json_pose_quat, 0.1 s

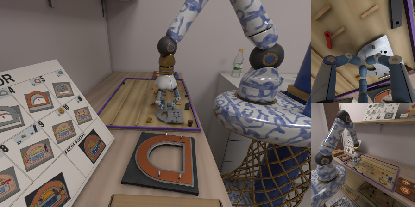R 446 30 36, 0 -1 -100, -51 86 -1, 15, tips 0 -15 132, 13 8 133, -13 8 133. Base. Camera 451 669 348, 5 -90 -42, -100 -6 1
{"arm": {"position": [0.446, 0.030, 0.036], "rotation": [0.001, -0.264, 0.964, -0.004], "gripper": 0.015, "thumb": [0.000, -0.015, 0.132], "index": [0.013, 0.008, 0.133], "middle": [-0.013, 0.008, 0.133]}, "base": [0.000, 0.000, 0.000]}

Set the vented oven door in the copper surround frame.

{"arm": {"position": [0.438, 0.027, 0.027], "rotation": [-0.002, -0.256, 0.967, 0.001], "thumb": [0.000, -0.016, 0.133], "middle": [-0.013, 0.008, 0.132]}}
